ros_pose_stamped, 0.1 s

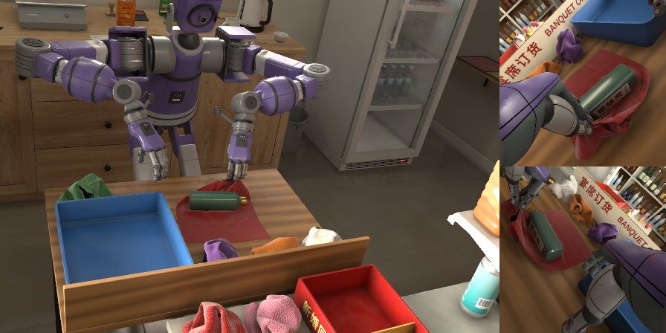R 460 -192 113, 0 1 -100, 91 42 1, 85, tips 15 -3 124, 21 96 125, 4 97 125, -13 98 122. L 494 49 81, -6 3 -100, -94 34 7, 0, tips 14 -39 126, 22 -51 126, 4 -50 127, -12 -47 121. Base. Camera 1686 -533 927, -75 40 -52, 38 91 16
right_pose: {position: {x: 0.4596, y: -0.1917, z: 0.1134}, orientation: {x: -0.539, y: -0.843, z: -0.004, w: 0.000}}
right_gripper: {position: 0.0850}
right_thumb: {thumb_x: 0.0151, thumb_y: -0.0034, thumb_z: 0.1243}
right_index: {index_x: 0.0208, index_y: 0.0965, index_z: 0.1253}
right_middle: {middle_x: 0.0038, middle_y: 0.0969, middle_z: 0.1250}
right_ring: {ring_x: -0.0126, ring_y: 0.0975, ring_z: 0.1219}
left_pose: {position: {x: 0.4944, y: 0.0491, z: 0.0810}, orientation: {x: 0.573, y: -0.819, z: -0.028, w: 0.018}}
left_gripper: {position: 0.0000}
left_thumb: {thumb_x: 0.0143, thumb_y: -0.0394, thumb_z: 0.1259}
left_index: {index_x: 0.0222, index_y: -0.0507, index_z: 0.1258}
left_middle: {middle_x: 0.0036, middle_y: -0.0498, middle_z: 0.1269}
left_ring: {ring_x: -0.0125, ring_y: -0.0472, ring_z: 0.1212}
base: {forward: 0.0000, left: 0.0000, turn_left: 0.000}

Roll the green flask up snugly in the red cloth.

right_pose: {position: {x: 0.4596, y: -0.1918, z: 0.1135}, orientation: {x: -0.539, y: -0.843, z: -0.003, w: 0.000}}
right_gripper: {position: 0.0846}
right_thumb: {thumb_x: 0.0150, thumb_y: -0.0029, thumb_z: 0.1246}
right_index: {index_x: 0.0213, index_y: 0.0972, index_z: 0.1252}
right_middle: {middle_x: 0.0039, middle_y: 0.0969, middle_z: 0.1249}
right_ring: {ring_x: -0.0124, ring_y: 0.0978, ring_z: 0.1214}
left_pose: {position: {x: 0.4773, y: 0.0455, z: 0.0692}, orientation: {x: 0.573, y: -0.819, z: -0.018, w: 0.014}}
left_thumb: {thumb_x: 0.0164, thumb_y: -0.0599, thumb_z: 0.1189}
left_index: {index_x: 0.0200, index_y: -0.0391, index_z: 0.1209}
left_middle: {middle_x: 0.0045, middle_y: -0.0422, middle_z: 0.1229}
left_ring: {ring_x: -0.0124, ring_y: -0.0470, ring_z: 0.1212}
base: {forward: -0.0001, left: 0.0001, turn_left: 0.000}
